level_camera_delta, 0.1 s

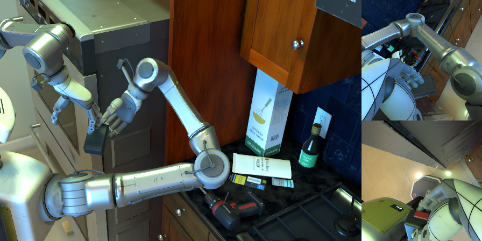R -205 815 1080, -67 33 -66, -3 88 47, 30, tips 15 27 134, 24 73 135, 6 73 135, -12 73 131. L -267 765 1022, -23 97 2, -97 -23 -8, 83, tips 11 -1 134, 25 -101 136, 6 -101 135, -11 -101 131. Camera 1214, 3 58 81, 100 -5 0

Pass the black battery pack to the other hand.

R471481477492493506485t501535487i498480494m500489496r500495498 L521491482500508493499t500500500i500500500m500501500r500499500
